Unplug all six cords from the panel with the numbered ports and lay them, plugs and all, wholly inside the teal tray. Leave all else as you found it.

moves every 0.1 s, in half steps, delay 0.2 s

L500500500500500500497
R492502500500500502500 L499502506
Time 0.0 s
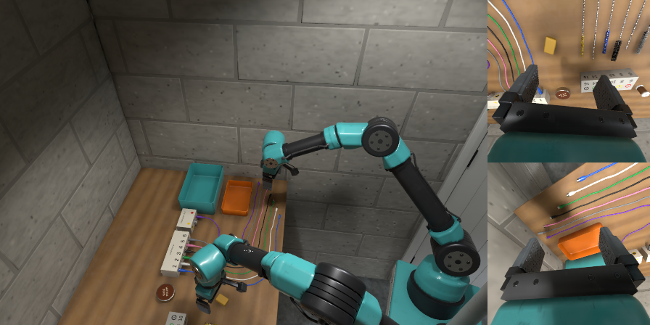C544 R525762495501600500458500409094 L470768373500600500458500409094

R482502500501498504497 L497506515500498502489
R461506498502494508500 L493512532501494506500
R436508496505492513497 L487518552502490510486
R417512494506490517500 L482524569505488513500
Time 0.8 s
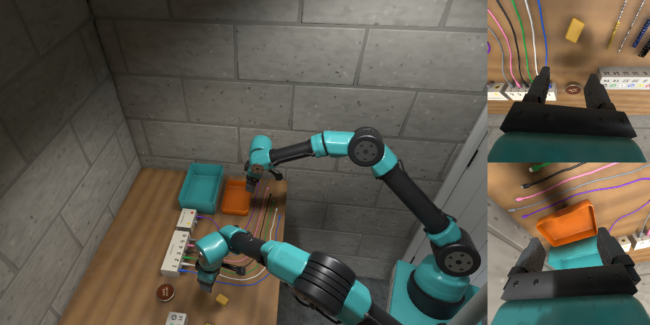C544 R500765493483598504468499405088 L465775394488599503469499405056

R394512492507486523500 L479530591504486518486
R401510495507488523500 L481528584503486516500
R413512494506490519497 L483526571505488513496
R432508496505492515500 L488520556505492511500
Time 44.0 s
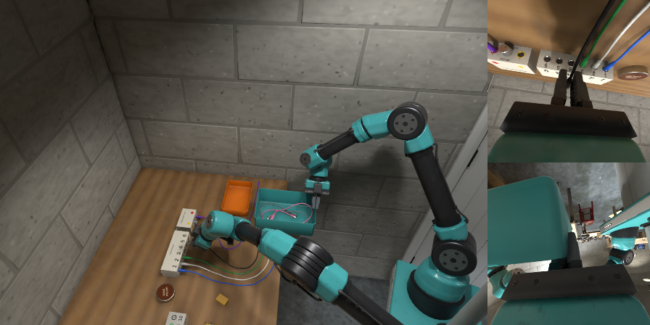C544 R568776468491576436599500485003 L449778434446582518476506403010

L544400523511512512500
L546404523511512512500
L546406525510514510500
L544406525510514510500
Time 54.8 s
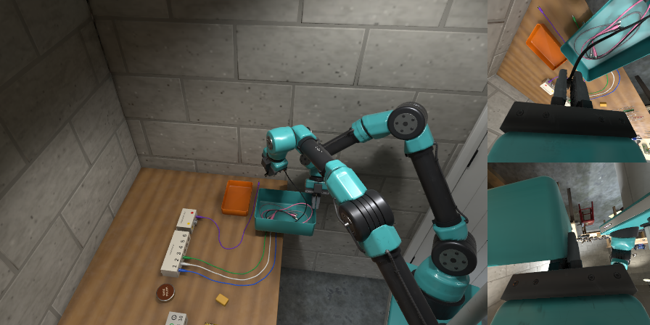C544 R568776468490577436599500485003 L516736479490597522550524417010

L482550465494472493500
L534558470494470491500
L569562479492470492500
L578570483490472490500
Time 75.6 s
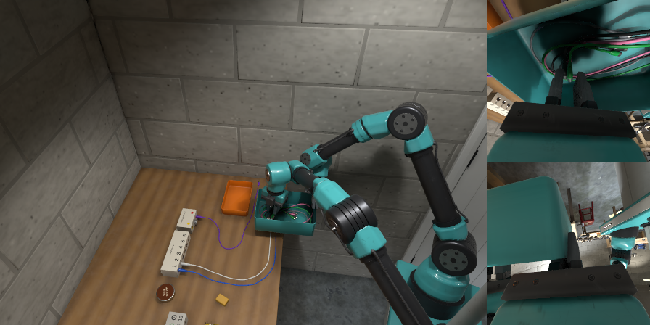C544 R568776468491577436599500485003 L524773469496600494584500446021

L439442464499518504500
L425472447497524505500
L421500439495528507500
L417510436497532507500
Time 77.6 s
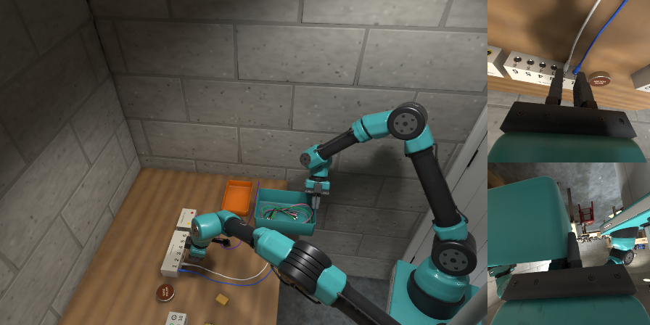C544 R568776468491577436599500485003 L446787419468595504491501400021

L475546506
L480534504
L484526503
L492514502
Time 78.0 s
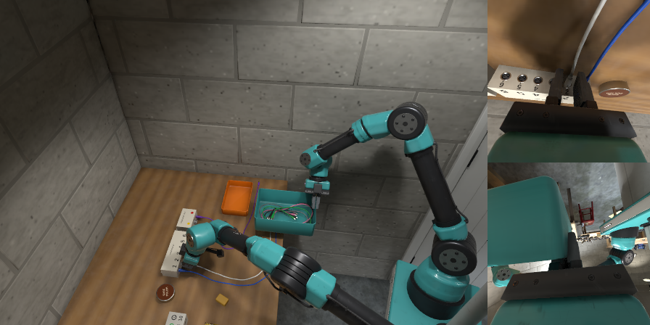C544 R568776468491577436599500485003 L440798420467594505485500401021

L498504500
hold
hold
L500500500500500500479
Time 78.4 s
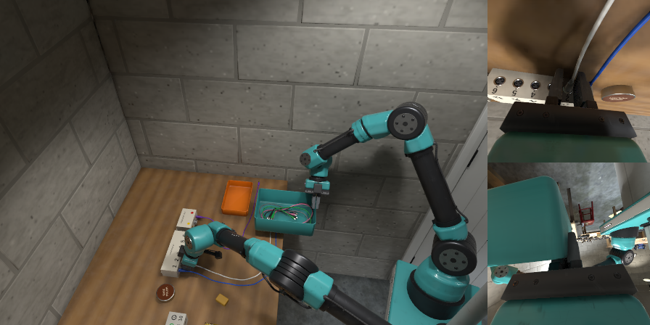C544 R568776468491577436599500485003 L439800420466594505485500401021

hold
hold
hold
L503500503
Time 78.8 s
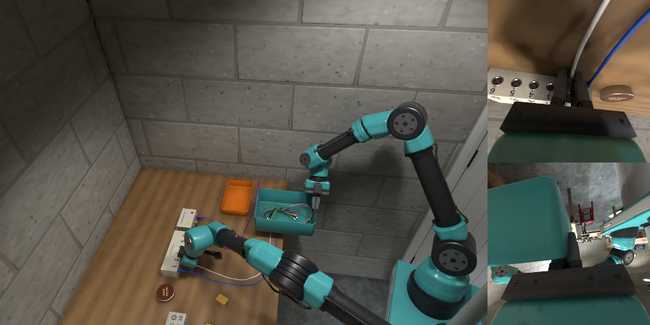C544 R568776468491577436599500485003 L438800420466594505486500401011

L513500501
L525496501
L533480499502504502500
L530456498505506505500
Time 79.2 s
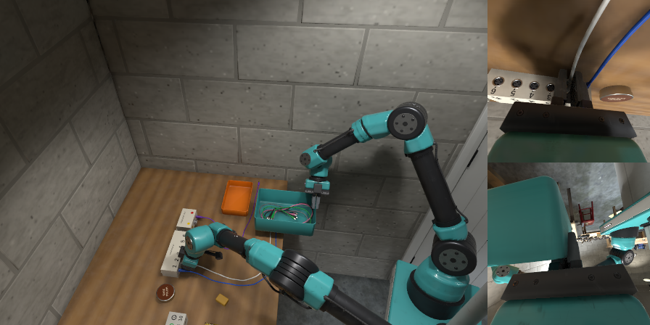C544 R568776468491577436599500485003 L441800420466594505486500401011

L523424495508508508500
L518400500510512510500
L523394509513514512500
L532396518513514514500
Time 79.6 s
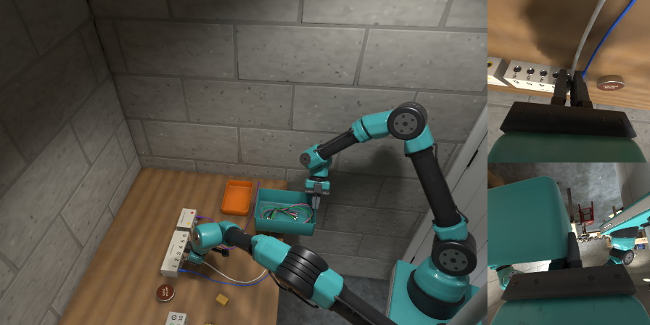C544 R568776468491577436599500485003 L446785419461591513479504402011

L540398524511512514500
L546400531511512512500
L548404533513514512500
L548404533513514514500
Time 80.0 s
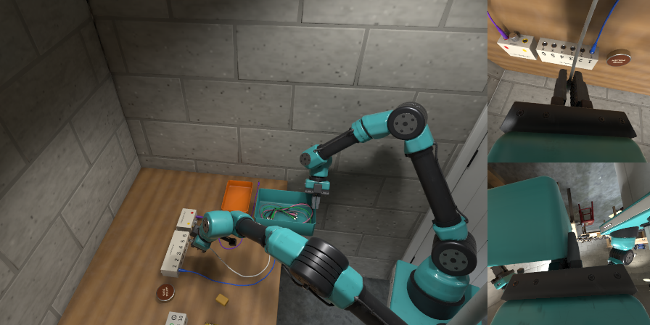C544 R568776468491577436599499485003 L454762425454585525469510406011

L548406531511512514500
L550406530511512512500
L548406531513514512500
L550404532513514514500
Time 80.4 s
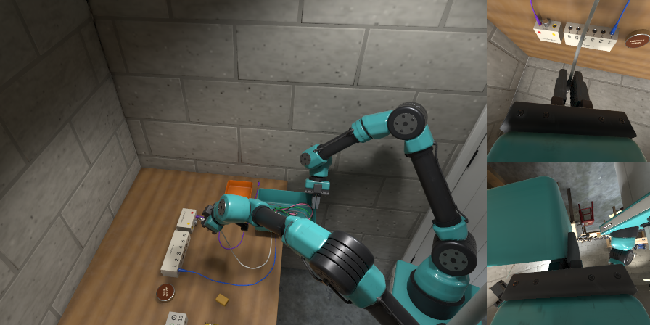C544 R568776468491577436599499485003 L465741432448577537458515410011

L548406533511512512500
L550402532511512512500
L548406531513512512500
L550402532513514514500
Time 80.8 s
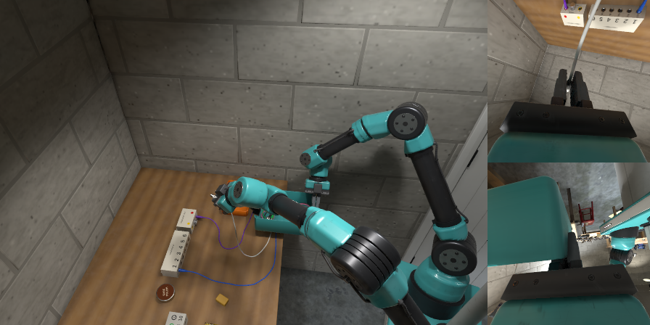C544 R568776468491577436599499485003 L476720439446569548448518416011

L548406531511514514500
L550404530511512514500
L550404532513512512500
L550406532513514512500
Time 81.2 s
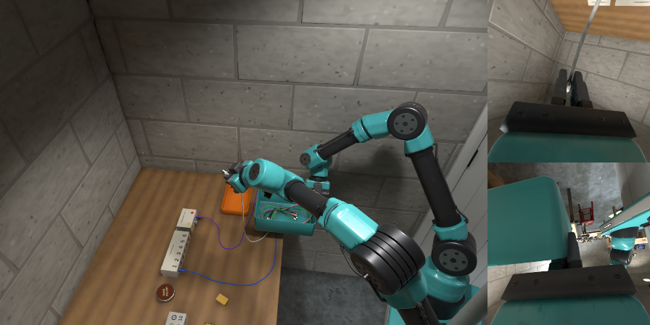C544 R568776468491577436599499485003 L487697446444558560438520424011

L548404531511514514500
L550404530511512514500
L550404532513512514500
L550404530513512512500
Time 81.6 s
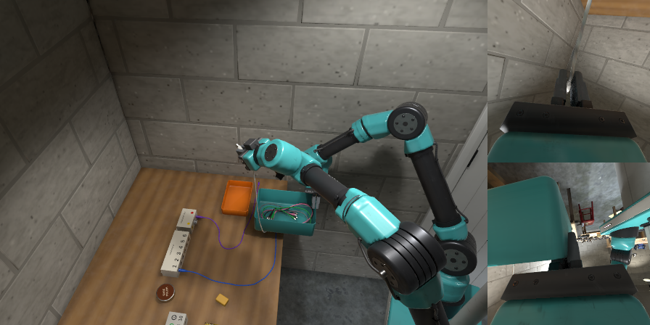C544 R568776468491577436599500485003 L498676453446546570429520432011

L550404530513514512500
L551402530511514514500
L550404530511512514500
L550404532513512514500
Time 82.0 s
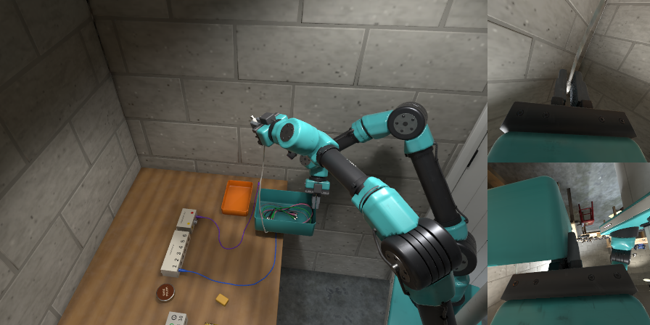C544 R568776468491577436599500485003 L510655459449534579421518442011

L550404530513512512500
L551404530511514512500
L551402530511514514500
L551404530513512514500
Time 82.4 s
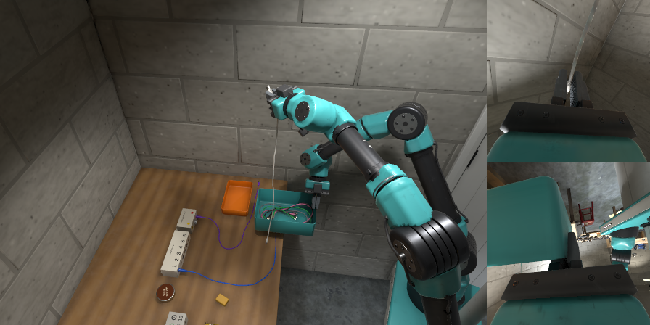C544 R568776468491577436599500485003 L521633466455522586414515451011

L549408528513512512500
L545414527511512512500
L533436519508508510500
L523460511506504507500
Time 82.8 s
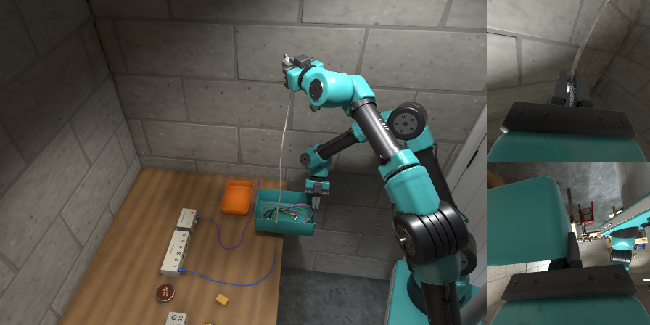C544 R568776468491577436599500485003 L532613473461510592409510460011

L510482506
L503494503
hold
hold
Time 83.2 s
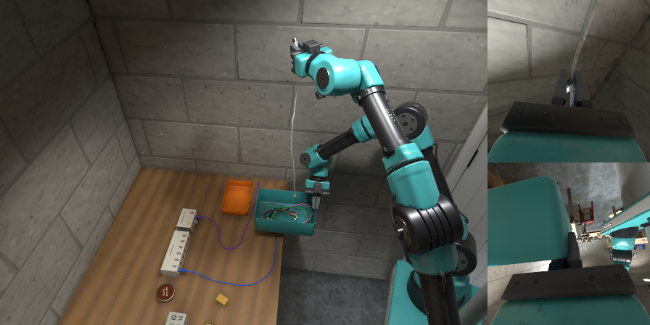C544 R568776468491577436599500485003 L535607474463507593408508462011

hold
hold
hold
hold
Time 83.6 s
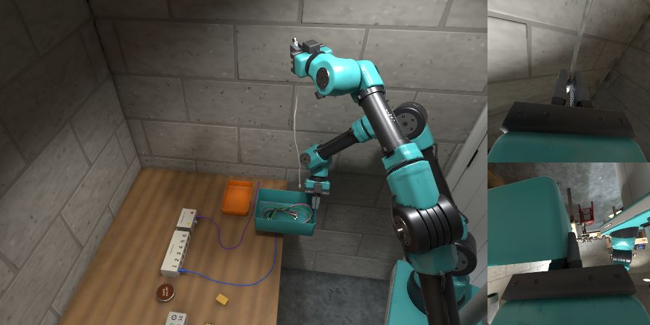C544 R568776468491577436599500485003 L535607474463507593408508462011

hold
hold
hold
L500500500500502500500
